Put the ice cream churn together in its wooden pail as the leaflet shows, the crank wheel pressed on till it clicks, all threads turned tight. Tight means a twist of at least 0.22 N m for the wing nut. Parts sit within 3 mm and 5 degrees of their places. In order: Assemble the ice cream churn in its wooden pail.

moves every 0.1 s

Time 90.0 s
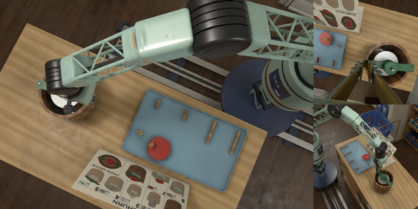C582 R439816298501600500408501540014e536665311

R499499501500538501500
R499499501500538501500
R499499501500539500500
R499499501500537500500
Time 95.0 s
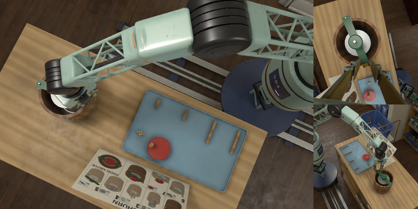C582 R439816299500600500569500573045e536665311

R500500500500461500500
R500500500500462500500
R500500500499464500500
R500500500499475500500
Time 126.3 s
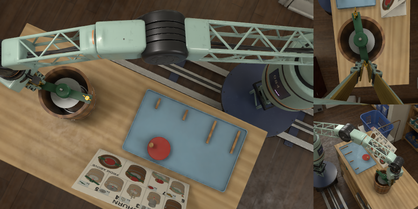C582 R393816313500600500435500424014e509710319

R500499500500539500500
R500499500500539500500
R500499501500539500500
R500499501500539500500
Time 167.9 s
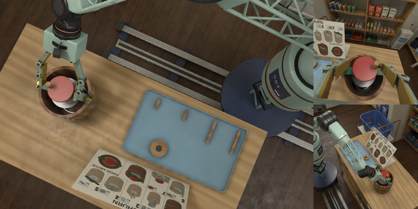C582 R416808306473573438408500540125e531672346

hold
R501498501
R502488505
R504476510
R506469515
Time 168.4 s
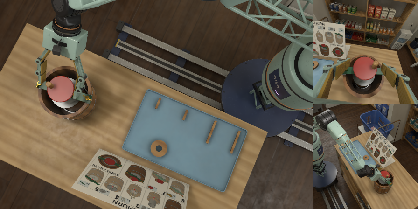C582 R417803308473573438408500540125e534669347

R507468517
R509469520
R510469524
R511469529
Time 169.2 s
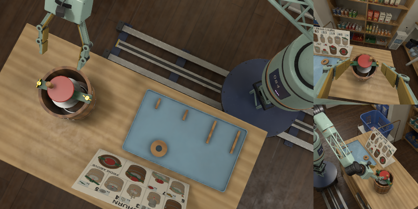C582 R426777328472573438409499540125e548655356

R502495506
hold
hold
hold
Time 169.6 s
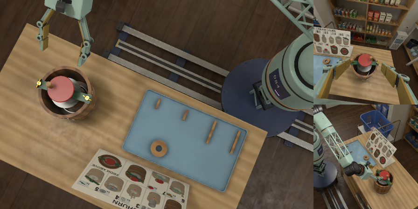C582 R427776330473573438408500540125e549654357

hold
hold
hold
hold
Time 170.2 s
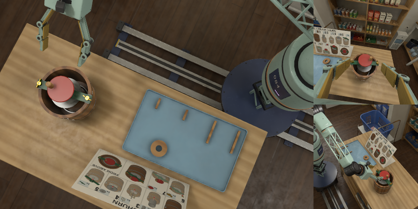C582 R427776330473573438408500540125e549654357

done
